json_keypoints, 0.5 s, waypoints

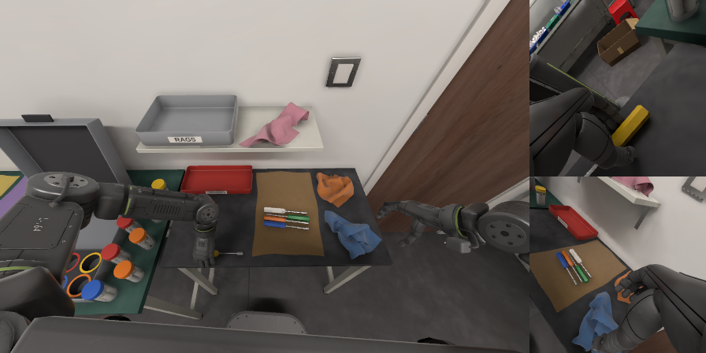R 355 -303 243, -10 21 -97, 92 39 -1, 64, tips 13 1 104, 18 78 105, 3 78 105, -10 78 102, -24 79 90. L 335 217 16, 14 -1 -99, 98 -11 14, 34, tips 13 -16 104, 17 -62 105, 3 -62 106, -11 -63 102, -23 -64 92. Base. Camera 129 3 708, 63 4 -78, 6 -100 0
{"right": {"points": [367.2, -328.9, 359.8, 316.8, -319.7, 243.5, 394.0, -286.8, 242.9], "thumb": [12.5, 1.2, 104.4], "index": [18.0, 77.9, 105.3], "middle": [3.4, 77.6, 105.2], "ring": [-10.3, 78.0, 102.1], "little": [-23.6, 79.4, 89.7]}, "left": {"points": [318.6, 219.0, 135.1, 361.9, 214.3, 20.1, 309.1, 220.2, 12.5], "thumb": [12.6, -16.1, 104.4], "index": [17.2, -62.4, 105.1], "middle": [3.3, -62.4, 105.6], "ring": [-10.8, -62.6, 101.9], "little": [-23.4, -64.4, 92.2]}, "base": [0.0, 0.0, 0.000]}

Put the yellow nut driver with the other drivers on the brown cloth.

{"right": {"points": [367.3, -328.9, 359.8, 316.7, -319.7, 243.5, 394.2, -286.7, 243.0], "thumb": [12.6, 1.0, 104.4], "index": [17.9, 77.8, 105.3], "middle": [3.5, 78.1, 105.4], "ring": [-10.4, 78.5, 102.2]}, "left": {"points": [318.8, 219.2, 135.2, 353.8, 215.4, 19.0, 317.7, 219.5, 13.8], "thumb": [12.7, -24.6, 104.4], "index": [17.1, -54.8, 105.1], "middle": [3.3, -51.0, 105.6], "ring": [-10.8, -53.0, 101.9], "little": [-23.5, -57.7, 92.2]}, "base": [-0.1, 0.0, 0.000]}
